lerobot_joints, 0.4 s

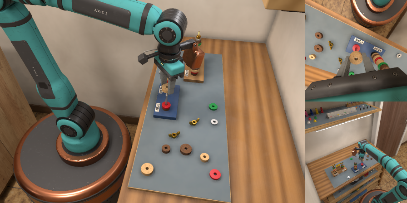R joints 8 -17 118 0 79 -43, 471 -61 136, 0 0 -100, -57 82 0, 36. Camera 496 -712 712, -8 70 -71, 99 12 0
{"j1.pos": 8.4, "j2.pos": -17.3, "j3.pos": 118.3, "j4.pos": 0.0, "j5.pos": 78.9, "j6.pos": -43.4, "grip.pos": 32}

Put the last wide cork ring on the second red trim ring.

{"j1.pos": 8.4, "j2.pos": -17.1, "j3.pos": 119.6, "j4.pos": 0.0, "j5.pos": 77.4, "j6.pos": -43.4, "grip.pos": 23}
